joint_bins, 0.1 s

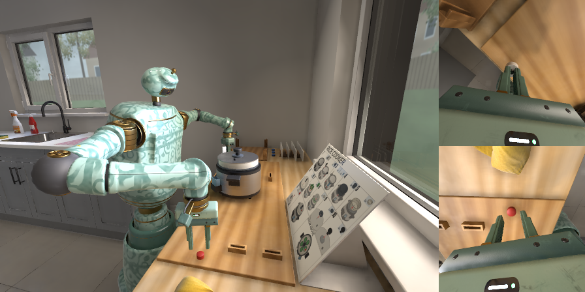R joints 90 77 -89 113 -126 98 81, 433 -396 58, 0 0 -100, -97 -26 0, 36. L joints 83 96 -83 126 114 -96 -83, 347 437 75, 1 0 -100, 61 -79 0, 8. Torso joints 252. Base. Camera 615 -840 457, -24 94 -24, 97 24 -3

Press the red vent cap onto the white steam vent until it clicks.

128 128 128 128 128 128 128 84 131 115 136 134 139 113 138 0 128 128 128 128
